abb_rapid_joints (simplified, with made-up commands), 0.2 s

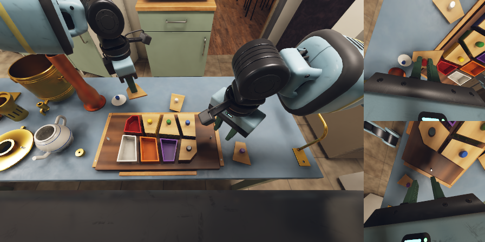R joints 117 36 -82 126 88 -96 -43, 396 -119 843, -1 1 -100, 74 67 0, 32. L joints 139 32 -110 93 103 -78 -7, 557 166 858, 1 0 -100, -90 -43 -1, 14. Torso joints 314. Base. Head 0 58. Camera 212 0 1199, 52 0 -85, 0 -100 0
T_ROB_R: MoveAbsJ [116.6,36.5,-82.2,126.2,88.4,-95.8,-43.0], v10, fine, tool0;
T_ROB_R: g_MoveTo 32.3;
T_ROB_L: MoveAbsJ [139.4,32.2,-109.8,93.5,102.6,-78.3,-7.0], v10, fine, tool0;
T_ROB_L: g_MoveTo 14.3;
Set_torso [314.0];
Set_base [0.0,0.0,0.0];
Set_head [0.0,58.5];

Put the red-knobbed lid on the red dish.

T_ROB_R: MoveAbsJ [115.1,46.8,-82.4,133.3,87.5,-95.1,-50.8], v300, fine, tool0;
T_ROB_L: MoveAbsJ [141.3,37.3,-109.9,107.7,100.8,-77.9,-15.0], v300, fine, tool0;
T_ROB_L: g_MoveTo 0.3;
Set_torso [312.2];
Set_base [0.0,0.1,0.0];
Set_head [-0.1,58.4];
